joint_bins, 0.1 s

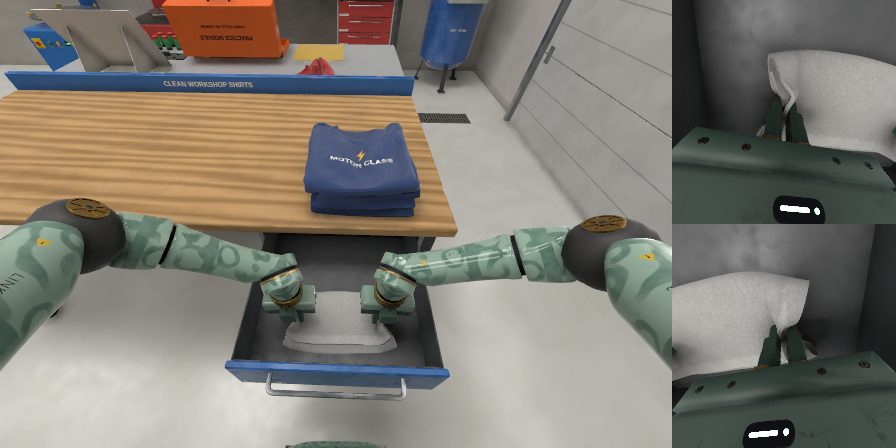R joints 78 22 -118 88 -127 61 62, 420 -106 682, -2 6 -100, -3 -100 -6, 10. L joints 82 18 -126 87 -121 54 65, 426 97 678, 1 -6 -100, -2 -100 6, 7. Torso joints 302. Base. Head 0 49. Camera 158 0 1335, 66 0 -75, 0 -100 0

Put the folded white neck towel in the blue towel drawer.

129 128 127 129 128 130 128 59 129 128 127 128 128 129 126 109 128 128 128 128 128 128
